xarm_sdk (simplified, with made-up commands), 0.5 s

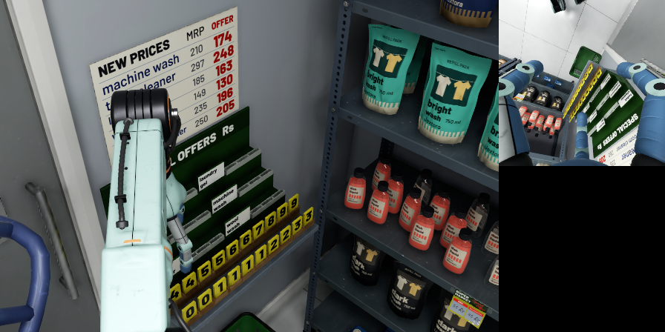R 343 40 1313, 0 0 -100, 74 67 0, 106, tips 0 -64 147, 51 30 147, -51 30 147. Base. Camera -245 -113 1954, 78 1 -63, 1 -100 0
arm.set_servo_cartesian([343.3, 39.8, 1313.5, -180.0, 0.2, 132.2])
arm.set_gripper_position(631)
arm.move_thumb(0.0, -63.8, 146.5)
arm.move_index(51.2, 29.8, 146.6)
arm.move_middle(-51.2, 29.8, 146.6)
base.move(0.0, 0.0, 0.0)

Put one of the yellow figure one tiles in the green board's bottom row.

arm.set_servo_cartesian([343.2, 39.7, 1313.3, -180.0, -0.3, 90.5])
arm.set_gripper_position(401)
arm.move_thumb(0.0, -48.0, 146.5)
arm.move_index(31.9, 18.4, 146.6)
arm.move_middle(-31.9, 18.4, 146.6)
